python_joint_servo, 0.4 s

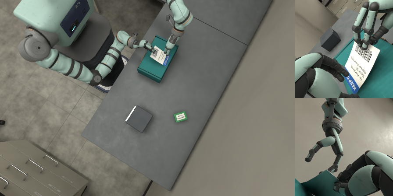R joints 50 4 -79 89 -25 -111 127, 468 108 926, 91 3 -42, 42 1 91, 0, tips 13 33 104, 18 41 105, 4 43 105. L joints 63 50 -47 82 124 -84 -27, 540 156 932, 1 0 -100, -7 100 0, 36, tips 13 -15 104, 18 -64 105, 3 -64 106. Torso joints 247. Base. Camera 655 -284 1888, -8 14 -99, 87 49 0
right.servo_j([0.872, 0.066, -1.387, 1.549, -0.438, -1.933, 2.217])
right.gripper.move(0.000)
right.move_thumb(0.013, 0.033, 0.104)
right.move_index(0.018, 0.041, 0.105)
right.move_middle(0.004, 0.043, 0.105)
left.servo_j([1.103, 0.879, -0.818, 1.436, 2.165, -1.473, -0.463])
left.gripper.move(0.036)
left.move_thumb(0.013, -0.015, 0.104)
left.move_index(0.018, -0.064, 0.105)
left.move_middle(0.003, -0.064, 0.106)
torso.move(0.247)
base.move(0.000, 0.000, 0.000)

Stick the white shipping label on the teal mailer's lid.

right.servo_j([0.843, 0.055, -1.423, 1.505, -0.458, -1.945, 2.270])
right.move_thumb(0.013, 0.040, 0.101)
right.move_index(0.017, 0.037, 0.104)
right.move_middle(0.003, 0.041, 0.104)
left.servo_j([1.084, 0.754, -0.858, 1.386, 2.037, -1.384, -0.471])
left.gripper.move(0.037)
left.move_middle(0.003, -0.064, 0.105)
